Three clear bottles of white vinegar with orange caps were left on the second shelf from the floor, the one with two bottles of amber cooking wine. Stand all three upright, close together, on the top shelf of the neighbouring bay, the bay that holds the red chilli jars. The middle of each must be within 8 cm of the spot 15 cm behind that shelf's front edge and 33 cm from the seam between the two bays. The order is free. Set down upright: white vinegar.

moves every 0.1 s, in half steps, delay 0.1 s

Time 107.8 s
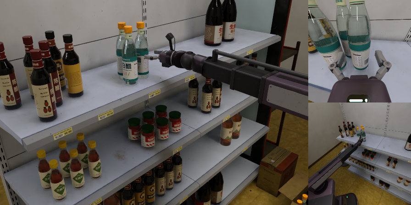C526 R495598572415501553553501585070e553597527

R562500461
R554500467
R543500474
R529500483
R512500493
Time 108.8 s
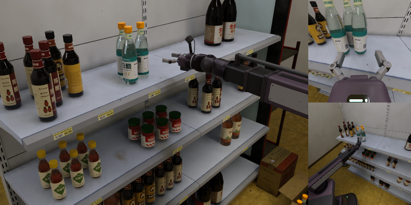C526 R513598561415501553553501585070e570597516

hold
hold
hold
hold
hold
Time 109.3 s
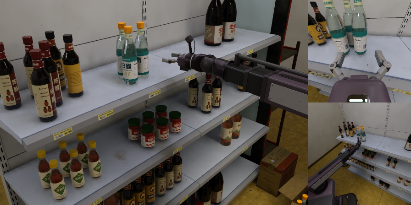C526 R513597561415500553553501585070e569597516

done
